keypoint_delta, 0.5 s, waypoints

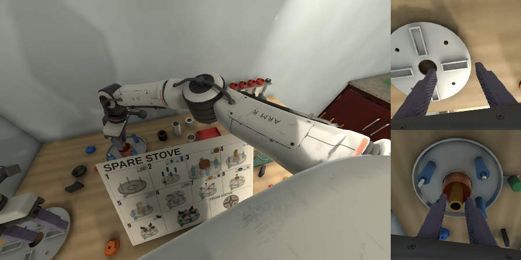R -330 476 338, -31 95 -1, 4 0 -100, 33. L -441 490 29, 4 99 -15, 95 0 31, 70. Base. Head -24 49. Camera 1368, 0 75 66, 100 0 0

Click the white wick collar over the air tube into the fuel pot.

R516432516500503520523503465 L500500500 B500500500
